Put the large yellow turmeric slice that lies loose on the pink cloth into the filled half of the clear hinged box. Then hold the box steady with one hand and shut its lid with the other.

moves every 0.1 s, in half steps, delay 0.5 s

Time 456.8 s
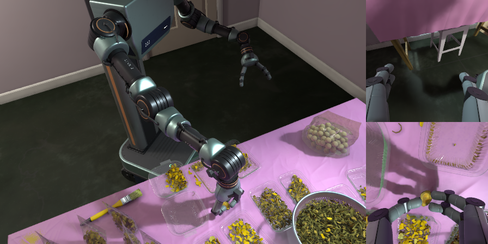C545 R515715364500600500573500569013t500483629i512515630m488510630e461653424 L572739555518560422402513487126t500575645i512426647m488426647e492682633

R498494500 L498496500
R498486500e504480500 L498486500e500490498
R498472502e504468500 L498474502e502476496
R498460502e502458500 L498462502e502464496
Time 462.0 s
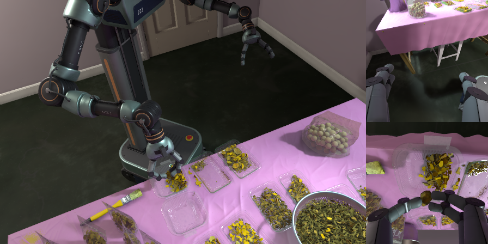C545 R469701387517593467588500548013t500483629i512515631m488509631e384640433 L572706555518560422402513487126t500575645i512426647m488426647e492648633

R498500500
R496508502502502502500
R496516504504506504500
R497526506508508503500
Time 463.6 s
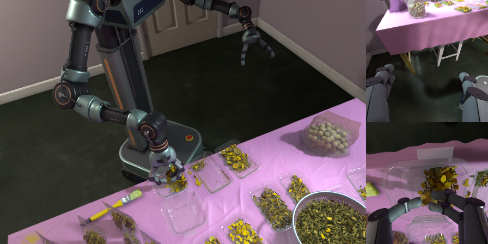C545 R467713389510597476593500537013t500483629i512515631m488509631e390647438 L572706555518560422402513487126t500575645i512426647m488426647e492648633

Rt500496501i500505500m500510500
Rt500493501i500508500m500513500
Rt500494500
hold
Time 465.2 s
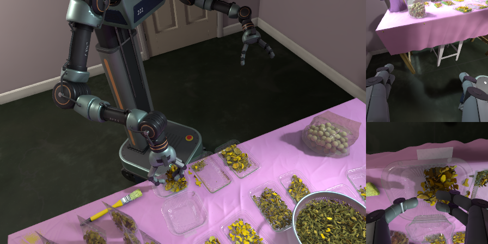C545 R467712389510597476593500537030t500476629i512523631m488523631e390647438 L572706555518560422402513487126t500575645i512426647m488426647e492648633

R450502479510500503500
R462500484508500503500
R477500490506500501500
hold
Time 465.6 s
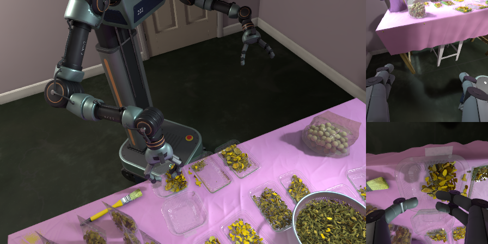C545 R464707388509597479593500537030t500476629i512523631m488523631e386641432 L572706555518560422402513487126t500575645i512426647m488426647e492648633

R496498500
hold
hold
hold
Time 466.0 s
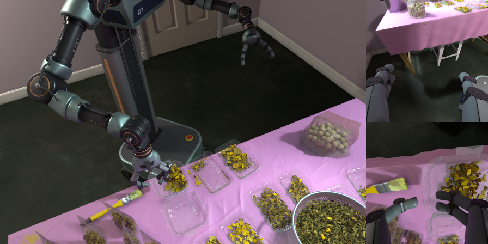C545 R454708384506599486593500537030t500476629i512523631m488523631e381631426 L572706555518560422402513487126t500575645i512426647m488426647e492648633

hold
hold
hold
hold
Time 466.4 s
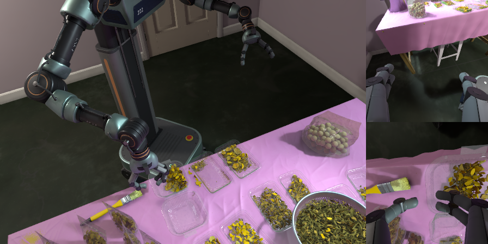C545 R453708383506599487593499537030t500476629i512523631m488523631e380629425 L572706555518560422402513487126t500575645i512426647m488426647e492648633

hold
hold
hold
hold
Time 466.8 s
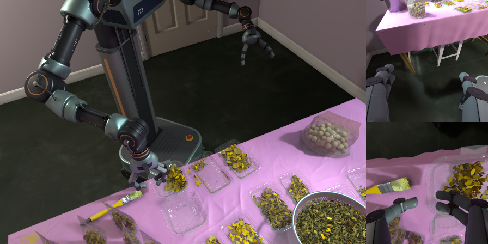C545 R453708383506599487593500537030t500476629i512523631m488523631e380629425 L572706555518560422402513487126t500575645i512426647m488426647e492648633

hold
hold
R498508502500500502500
R498520502502500502500
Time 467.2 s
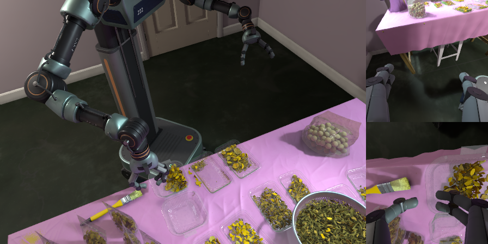C545 R453708383506599487593500537030t500476629i512523631m488523631e381629425 L572706555518560422402513487126t500575645i512426647m488426647e492648633

R496528502504498502500
R496530500504498502500
R490520499
R485506496
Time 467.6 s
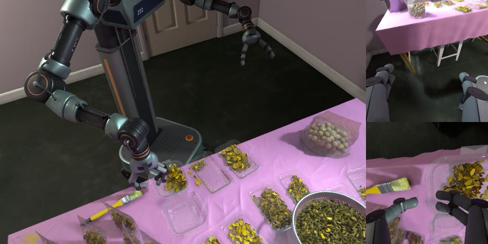C545 R453708383506599487593499537030t500476629i512523631m488523631e381629425 L572706555518560422402513487126t500575645i512426647m488426647e492648633

R479500492500500500500
R473498491
R471498489
R470498487
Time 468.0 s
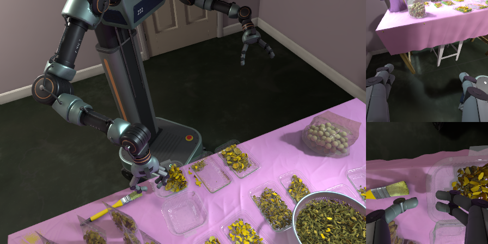C545 R452714383504599490592500538030t500476629i512523631m488523631e383635428 L572706555518560422402513487126t500575645i512426647m488426647e492648633

R470498487
R473498489
R477498490
R483498494
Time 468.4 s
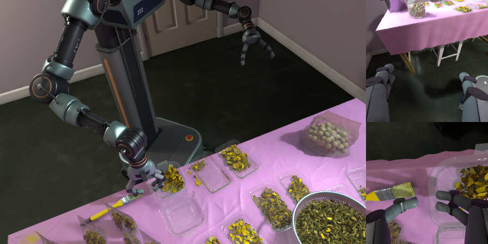C545 R448715382504599490592500538030t500476629i512523631m488523631e381632427 L572706555518560422402513487126t500575645i512426647m488426647e492648633

R492498499
R496498500
hold
hold
